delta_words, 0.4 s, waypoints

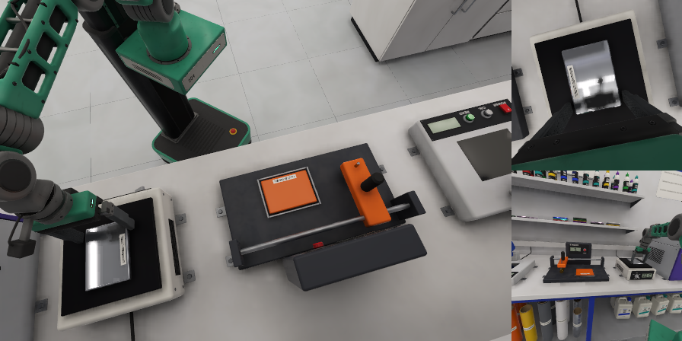R -372 565 68, 5 99 -16, -97 0 -26, 110. Camera 696, -2 93 36, 100 2 0

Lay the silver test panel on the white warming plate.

R right 2 up 49 away 23 tipaway 0
